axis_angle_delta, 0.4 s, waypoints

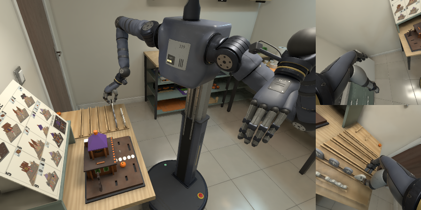R 238 -447 99, 0 0 -100, 92 -40 0, 22, tips 15 28 125, 23 65 126, 6 65 125, -10 40 66, -21 39 60. L 289 426 447, 0 0 -100, -100 0 0, 96, tips 15 12 123, 21 -106 124, 4 -106 125, -13 -107 122, -28 -104 102. Base. Camera 720 514 731, -58 -61 -54, -73 68 3

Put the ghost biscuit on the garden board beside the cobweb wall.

right position: -0.1 0.0 -0.3; rotation: -0.67 -0.49 -0.57 0.1; gripper: 1.5; thumb: 0.0 0.6 0.0; index: 0.0 -0.5 0.0; middle: 0.0 -0.4 0.0; ring: 0.0 0.0 -0.1; little: 0.0 0.0 0.0
left position: -0.1 0.0 0.0
base: 0.0 0.0 0.0
